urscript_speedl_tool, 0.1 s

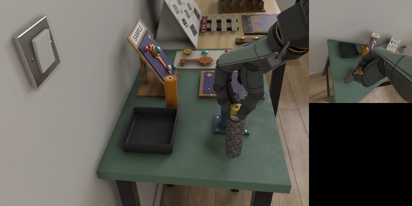R 132 365 470, 1 100 1, -56 0 83, 14, tips 26 40 148, 31 74 150, 7 72 148, -13 49 71. Base. Camera 530, -6 58 81, 100 10 0

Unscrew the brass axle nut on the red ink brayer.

speedl(in_tool([-0.004, 0.000, -0.001, 0.05, -0.01, -1.27]), a=5)
rq_move(254)
set_thumb([-0.009, -0.015, 0.010])
set_index([0.000, 0.000, 0.000])
set_middle([0.000, 0.015, 0.006])
set_ring([0.000, 0.000, 0.000])
set_base([0.000, 0.000, 0.00])
